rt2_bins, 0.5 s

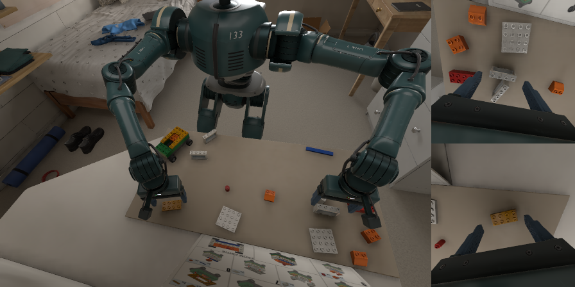R 579 -34 54, 0 0 -100, 40 -92 0, 88. L 458 438 76, 0 0 -100, 7 -100 0, 88. Base. Camera 744 225 653, -56 -25 -79, -32 95 -7

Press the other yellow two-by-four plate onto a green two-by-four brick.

0 128 126 106 128 126 129 79 128 128 128 128 128 128 51 128 128 128
